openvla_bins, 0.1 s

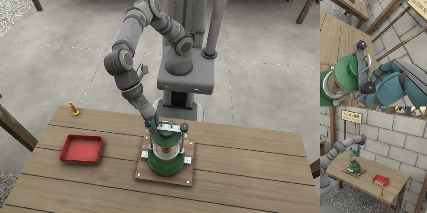R -36 51 685, 1 60 80, 62 63 -47, 31, tips 14 17 104, 18 62 105, 3 61 105. Base. Camera 868, -2 -60 -80

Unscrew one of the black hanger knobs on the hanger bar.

128 128 128 128 151 161 100 128 128 128 127 129 128 128 128 128 128 128 128
